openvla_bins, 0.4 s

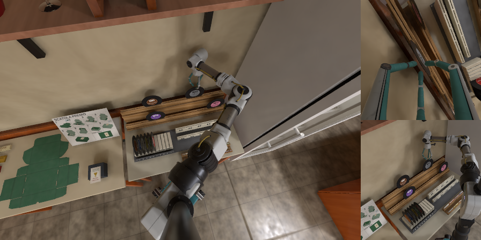R 125 -280 1172, 0 43 90, -73 62 -29, 26, tips 0 -19 199, 17 10 200, -18 10 200. Base. Head -49 64. Camera 1269, 0 -43 -90

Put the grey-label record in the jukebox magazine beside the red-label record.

127 134 140 128 128 128 15 128 133 128 123 125 128 132 126 128 128 128 128 128 128
